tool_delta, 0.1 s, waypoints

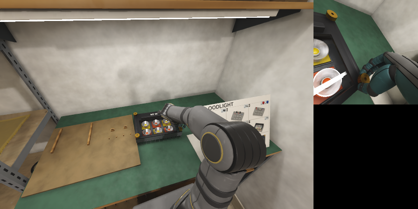R 133 545 469, -1 100 -1, 82 1 57, 17, tips 7 25 104, 19 52 105, 4 57 105. Base. Camera 619, 0 62 79, 100 0 0

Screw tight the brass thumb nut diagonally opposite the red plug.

R497502499499500554483t512523491i498488496m500491497 B500500500
